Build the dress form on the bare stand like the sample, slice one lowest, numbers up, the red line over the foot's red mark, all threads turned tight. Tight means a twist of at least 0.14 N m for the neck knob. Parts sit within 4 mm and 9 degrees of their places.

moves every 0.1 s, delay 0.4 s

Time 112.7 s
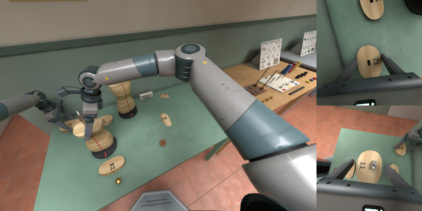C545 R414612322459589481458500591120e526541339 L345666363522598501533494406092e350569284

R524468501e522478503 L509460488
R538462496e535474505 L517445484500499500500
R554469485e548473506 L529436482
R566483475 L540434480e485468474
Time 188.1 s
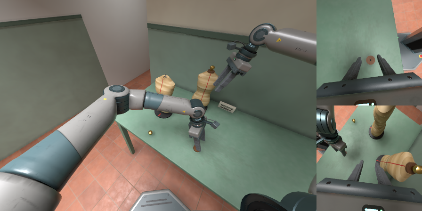C545 R582593372471596503506499600046e645537297 L561653319529594480443500418062e457575331

hold
hold
hold
R499499499
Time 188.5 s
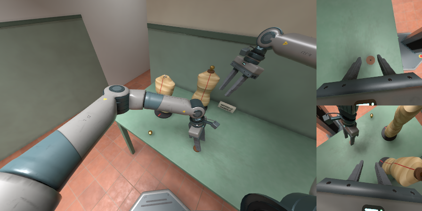C545 R591596367470595495482500598046e647540294 L560653319529594480443500418062e457575331

hold
hold
hold
hold
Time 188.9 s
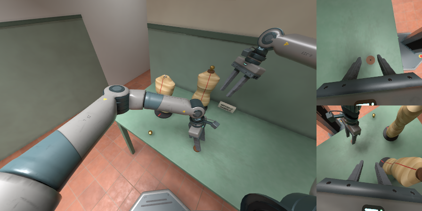C545 R592596367471595494481500598046e647540294 L560653319529594480443500418062e457575331

R497498499 L498499499
hold
R497498499
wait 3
L499505498
L499512497
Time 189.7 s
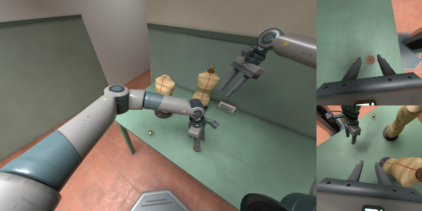C545 R591596367471595494482500598046e647540294 L560653319529594480443500418062e456575331

L498524496499500501500
L498531497
L499531498
L499525498
L499515499
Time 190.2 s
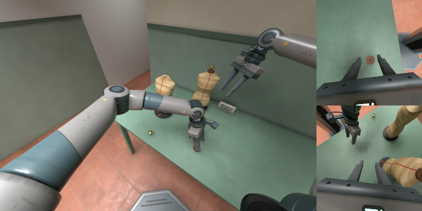C545 R591596367471595494481500598046e647540294 L560654319529594480443500418062e456576331

L499507499501499500460
L499501499501499500460
L499499499500500500460
L499498499500500500490
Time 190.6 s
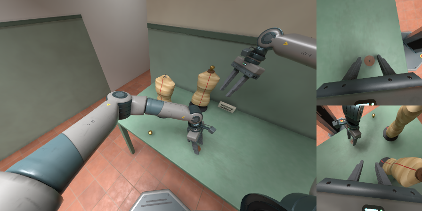C545 R591596367471595494482500598046e647540294 L560665318528594479443499418062e458583329

L499497499500500499490
L499489499500500500490
L499478500
L496459505500498500500
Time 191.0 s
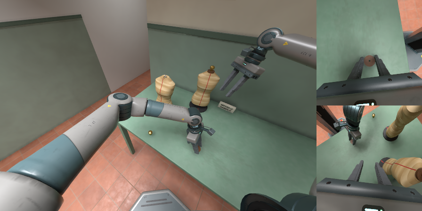C545 R591596367471595494481500598046e647540294 L560666318528594480444499417042e458583329

L492444511500495500500
L486434522500488500500
L481431531500483500500
L477431539500478500500e468454509
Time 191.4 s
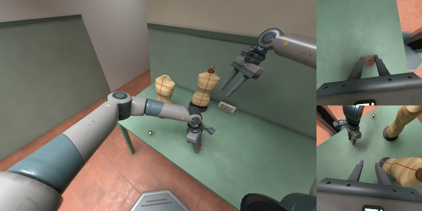C545 R591596367471595494482500598046e647540294 L560662318529594480444499417042e457580330

L474433542500477500500e468454507
L472434545500476500500
L471436546500476500500
L471436548500476500500
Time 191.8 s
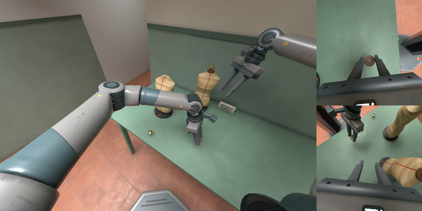C545 R591596367471595494482500598046e647540294 L556644324531594483453500412042e451570333

L470437548500476500500
L470437548500476500500
L469438549500476500500
L468439550501476500500
